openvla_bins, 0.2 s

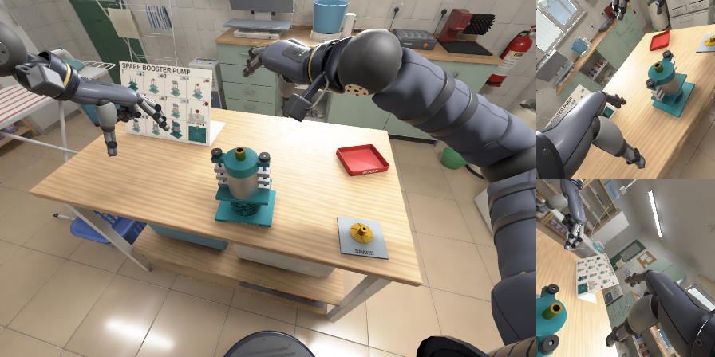R 0 -184 442, -23 14 96, -67 -74 -5, 96, tips 15 -12 123, 24 105 124, 6 106 125, -10 40 66, -22 39 59. L -278 -90 454, 0 67 74, -61 59 -53, 96, tips 15 12 123, 24 -105 124, 6 -106 125, -10 -40 66, -22 -39 59. Base. Head -6 48. Camera 585, 0 -67 -74

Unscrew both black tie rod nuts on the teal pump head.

142 152 134 89 145 136 255 128 128 128 128 128 128 128 128 128 128 128 128 128 128 128 128 128 128 128 128 128 255 128 128 128 128 128 128 128 128 128 128 128 128 128 128 128 128 128 128 128 128
